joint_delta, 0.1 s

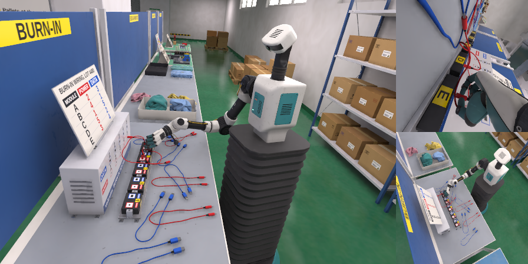R joints 7 23 96 64 -35 -116, 587 -300 911, 91 -22 -36, 25 97 5, 0, tips 17 35 106, 20 56 109, 6 45 63, -10 43 56, -22 42 51. Torso joints 402. Base. Camera 712 934 1619, -31 -84 -44, -95 31 8

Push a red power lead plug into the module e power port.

R500499498501500499499t503516491i502485490m500500500r500500500l500500500 B500500500
